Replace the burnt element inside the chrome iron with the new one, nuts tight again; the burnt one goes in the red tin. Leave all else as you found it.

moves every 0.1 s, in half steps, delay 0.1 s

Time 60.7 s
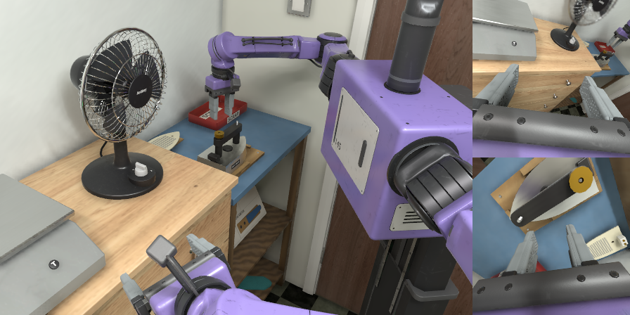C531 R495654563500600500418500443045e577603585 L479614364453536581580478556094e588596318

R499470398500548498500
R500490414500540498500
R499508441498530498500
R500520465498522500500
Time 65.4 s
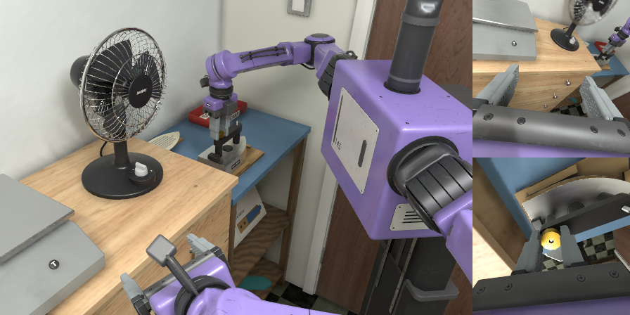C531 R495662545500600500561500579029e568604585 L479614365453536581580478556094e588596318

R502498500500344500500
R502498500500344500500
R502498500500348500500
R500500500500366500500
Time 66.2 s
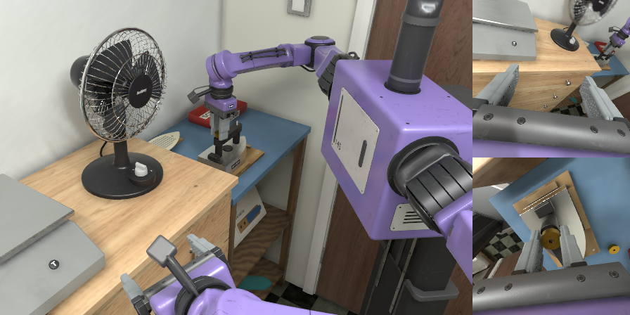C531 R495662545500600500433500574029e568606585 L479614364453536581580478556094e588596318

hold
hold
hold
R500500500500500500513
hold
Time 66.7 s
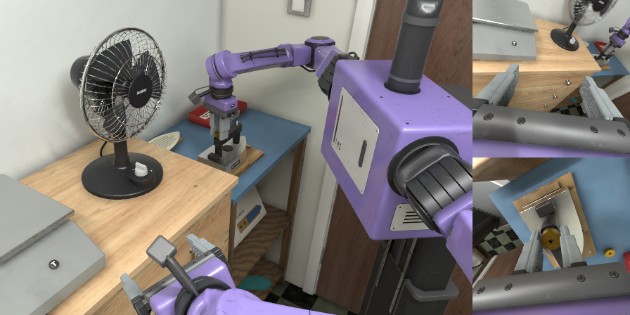C531 R495662545500600500430500571029e568606585 L479614364453536581580478556094e588596318

hold
hold
R500498500500508500500
R500498500500546500500
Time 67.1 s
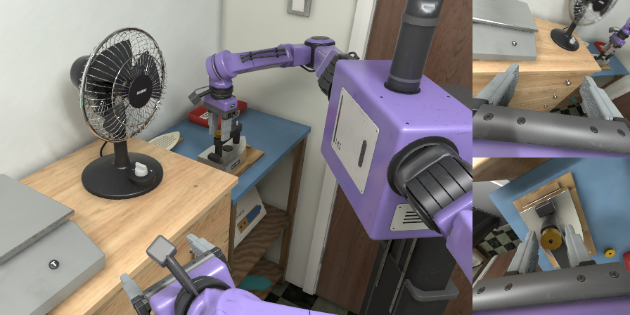C531 R495662545500600500430500572042e568606585 L479614364453536581580478556094e588596318

R500500500500590500500
R502500500500626500500
R502500500500644500500
R500500500500650500500
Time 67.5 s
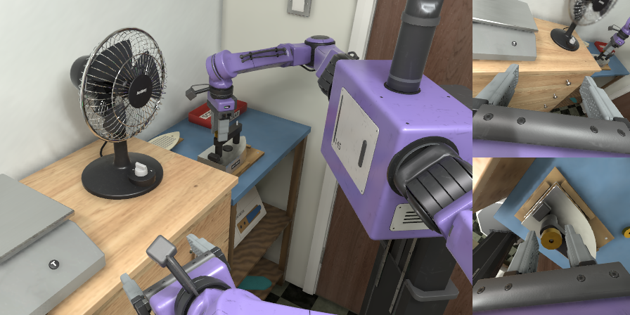C531 R495662545500600500468500595042e568605585 L479614364453536581580478556094e588596318

R500500500500652500500
R500500500500654498500
R500500500500654500500
R500500500500654500500
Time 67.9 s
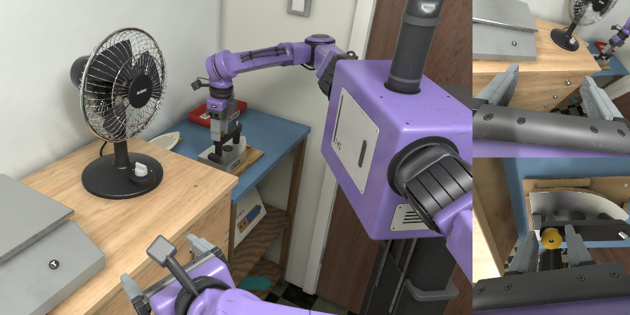C531 R495662545500600500547500588042e568605585 L479614364453536581580478556094e588596318

R500500500500654500500
R500500500500654500500
R500500500500654500500
R500500500500654500500
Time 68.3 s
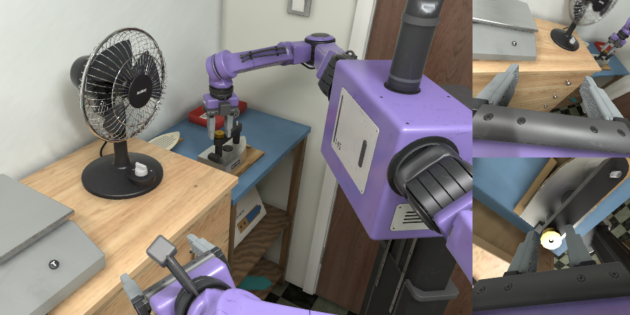C531 R495662545500600500597500526042e568604585 L479614364453536581580478556094e588596318

R500500500500654500500
R500500500500654500500
R500500500500654500500
R500500500500654500500
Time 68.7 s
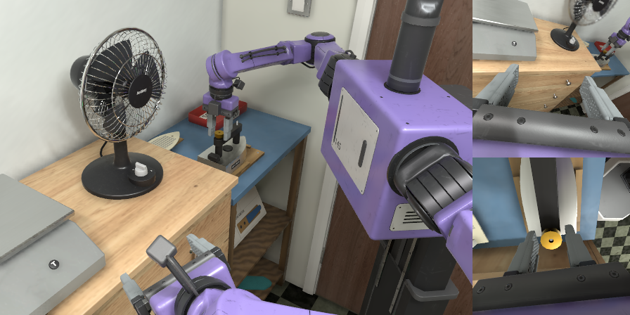C531 R495662545500600500585500447042e568603585 L479614364453536581580478556094e588596318

R500500500500654500500
R500500500500654500500
R500500500500654500500
R500500500498654500500
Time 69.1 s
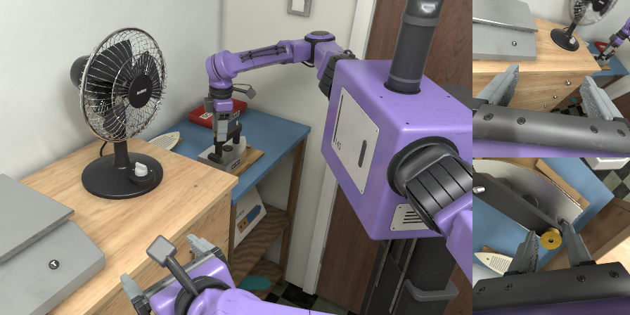C531 R495662545500600500519500402042e568602585 L479614364453536581580478556094e588596318

R500500500498654500500
R500500502500654500500
R500500502500650500500
R502500500500628500500
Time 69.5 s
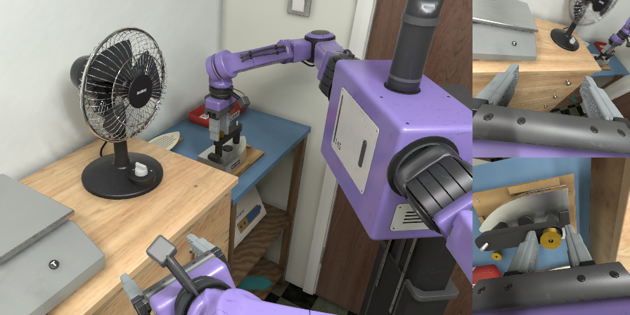C531 R495662545500600500441500419042e568602585 L479614364453536581580478556094e588596318

R500498500500600500500
R500498500500564500500
hold
hold
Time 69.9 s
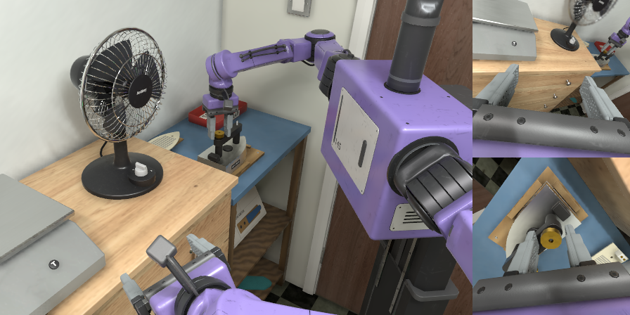C531 R495662545500600500409500460042e568601585 L479614364453536581580478556094e588596318

hold
hold
R500500500500500500460
R500500500500500500460
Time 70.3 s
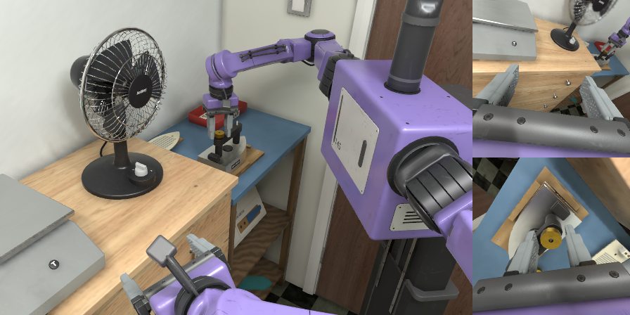C531 R495662545500600500407500463042e568601585 L479614364453536581580478556094e588596318

R500500500500500500467
hold
R500500500500492500500
R500500500500454500500
R500500500500408500500
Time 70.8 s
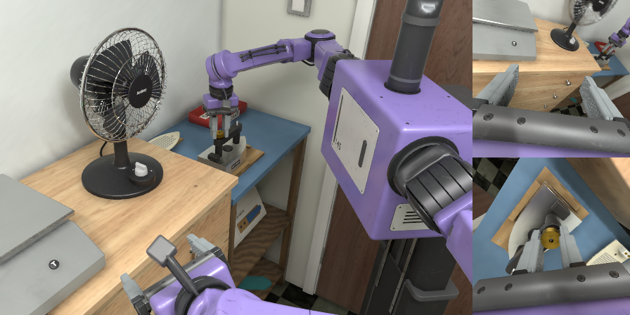C531 R495662545500600500407500462027e568601585 L479614364453536581580478556094e588596318

R500500500500372500500
R500500500500354500500
R500500500500348500500
R500500500500344500500
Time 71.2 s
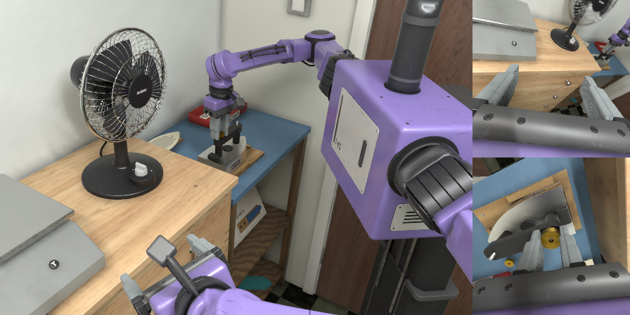C531 R495662545500600500441500419027e568602585 L479614364453536581580478556094e588596318

R500500500500344500500
R500500500500342500500
R500500500500344500500
R500500500500344500500
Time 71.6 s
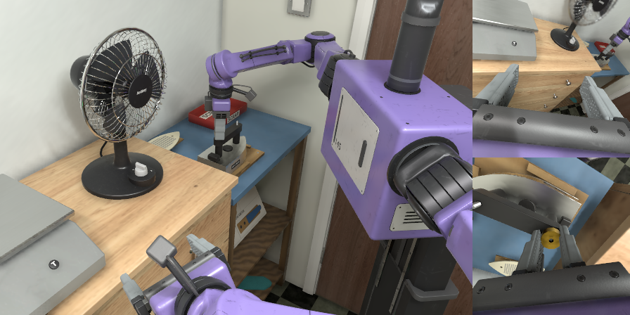C531 R495661545500600500520500402027e568603585 L479614364453536581580478556094e588596318

R500500500500344500500
R500500500500342500500
R500500500500342500500
R500500500500342500500
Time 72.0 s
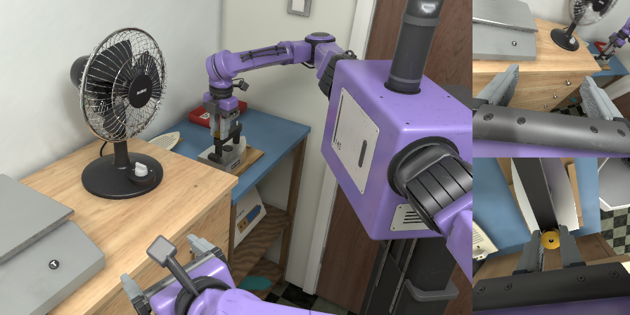C531 R495661545500600500586500449027e568603585 L479614364453536581580478556094e588596318

R500500500500344500500
R500500500500344500500e502498502
R500500500500344500500
R500500500500342500500
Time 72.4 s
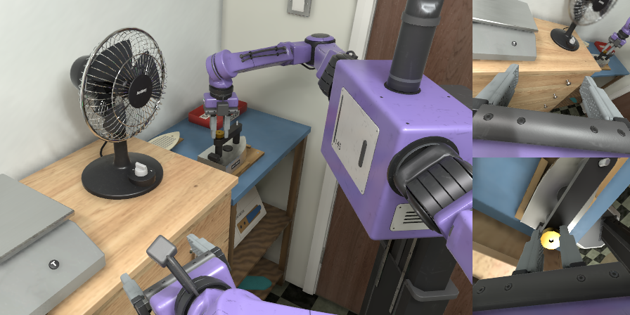C531 R495661545500600500596500529027e568604585 L479614364453536581580478556094e588596318

R500500500500342500500
R500500500500342500500
R500500500500344500500
R500500500500344500500
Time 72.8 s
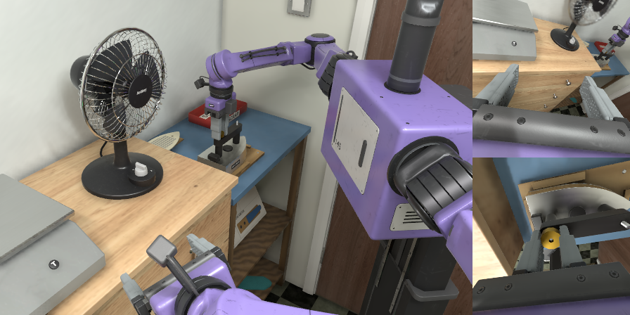C531 R495661545500600500542500591027e568604585 L479614365453536581580478556094e588596318

R500500500500344500500
R500500500500346500500
R500500500500356500500
R500500500500374500500
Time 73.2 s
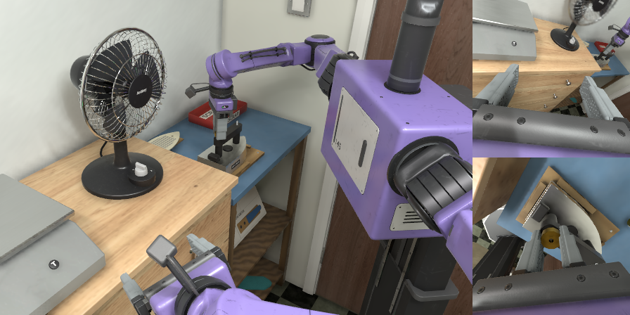C531 R495661545500600500462500592027e568605585 L479614365453536581580478556094e588596318

R500500500500412500500
R500500500500450500500
R500500500500478500500
hold
